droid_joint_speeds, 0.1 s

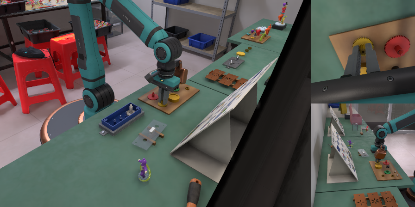R joints 18 -13 129 0 64 -90, 465 -135 30, 0 0 -100, -95 31 0, 11. Camera 668 -917 570, -24 79 -57, 94 33 6

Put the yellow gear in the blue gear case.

[0.02, -0.06, -0.09, 0.00, 0.15, -0.02, 1.00]
